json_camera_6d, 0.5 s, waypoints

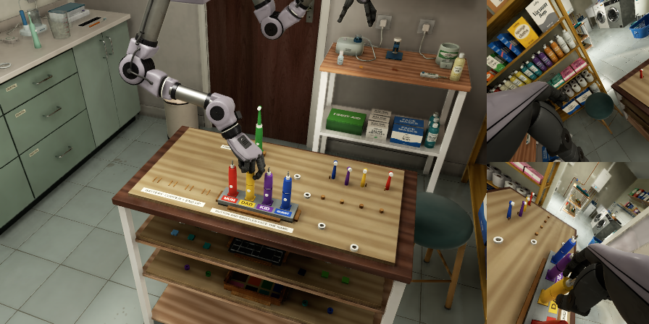R 22 32 1349, -1 82 57, 83 33 -46, 33, tips 15 23 124, 23 71 125, 5 71 125, -11 40 66, -27 38 60. L 431 -543 1616, 0 82 58, -94 -20 28, 96, tips 15 12 123, 26 -105 124, 5 -106 125, -16 -106 122, -40 -102 103. Base. Camera 953, 0 -82 -58
{"right": {"position": [0.022, 0.032, 1.349], "rotation": [0.565, -0.471, 0.677, 0.825, 0.330, -0.459], "gripper": 0.033, "thumb": [0.015, 0.023, 0.124], "index": [0.023, 0.071, 0.125], "middle": [0.005, 0.071, 0.125], "ring": [-0.011, 0.040, 0.066], "little": [-0.027, 0.038, 0.060]}, "left": {"position": [0.431, -0.543, 1.616], "rotation": [-0.345, 0.542, -0.766, -0.938, -0.201, 0.281], "gripper": 0.096, "thumb": [0.015, 0.012, 0.123], "index": [0.026, -0.105, 0.124], "middle": [0.005, -0.106, 0.125], "ring": [-0.016, -0.106, 0.122], "little": [-0.040, -0.102, 0.103]}, "base": [0.000, 0.000, 0.000]}

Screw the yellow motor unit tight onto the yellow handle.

{"right": {"position": [0.021, 0.033, 1.348], "rotation": [-0.487, -0.500, 0.716, 0.873, -0.281, 0.398], "gripper": 0.033, "thumb": [0.015, 0.022, 0.124], "index": [0.022, 0.071, 0.125], "middle": [0.005, 0.071, 0.125], "ring": [-0.011, 0.041, 0.065], "little": [-0.027, 0.038, 0.059]}, "left": {"position": [0.431, -0.543, 1.615], "rotation": [-0.345, 0.543, -0.766, -0.939, -0.200, 0.281], "gripper": 0.096, "thumb": [0.015, 0.012, 0.123], "index": [0.026, -0.105, 0.124], "middle": [0.005, -0.106, 0.125], "ring": [-0.016, -0.106, 0.122], "little": [-0.040, -0.102, 0.103]}, "base": [0.000, 0.000, 0.000]}
